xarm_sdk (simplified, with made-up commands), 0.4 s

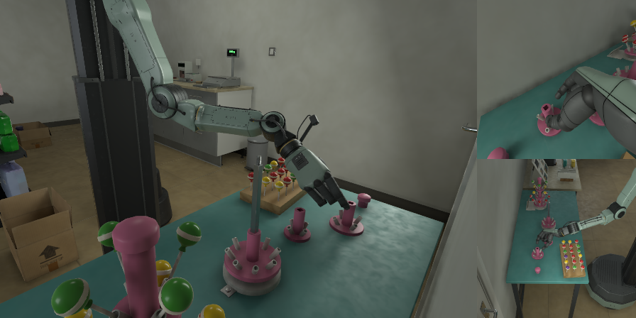R 680 363 88, 43 56 -71, 79 -61 0, 29, tips 19 23 149, 20 89 150, 8 52 89, -14 48 80. Base. Camera 1043 -219 418, -77 54 -35, 57 82 3
arm.set_servo_cartesian([679.9, 363.4, 87.6, 179.7, -44.7, 52.6])
arm.set_gripper_position(214)
arm.move_thumb(19.2, 22.8, 148.6)
arm.move_index(19.7, 89.3, 150.0)
arm.move_middle(7.8, 52.4, 89.4)
arm.move_ring(-13.7, 48.4, 79.7)
base.move(0.0, 0.0, 0.0)

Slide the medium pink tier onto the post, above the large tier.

arm.set_servo_cartesian([683.2, 366.4, 83.7, 179.8, -44.7, 52.6])
arm.set_gripper_position(205)
arm.move_thumb(19.2, 24.8, 148.6)
arm.move_index(19.6, 87.1, 150.0)
arm.move_middle(7.7, 52.6, 89.7)
arm.move_ring(-13.7, 48.3, 79.8)
